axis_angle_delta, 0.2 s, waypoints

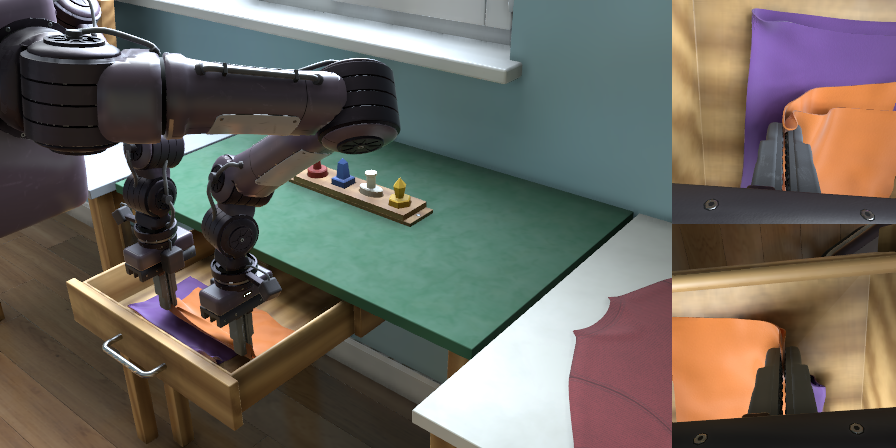R 322 -126 686, 0 0 -100, -100 0 0, 2. L 323 70 686, 0 0 -100, 100 0 0, 2. Base. Camera -292 -917 1430, 64 60 -47, 67 -74 -4

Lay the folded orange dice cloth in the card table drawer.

right position: -1.5 -0.1 -1.5; rotation: -0.89 0.15 0.43 0.1; gripper: 3.4
left position: -1.5 0.0 -1.4; rotation: 0.30 -0.07 -0.95 0.4; gripper: 3.4
base: 0.0 0.0 0.0
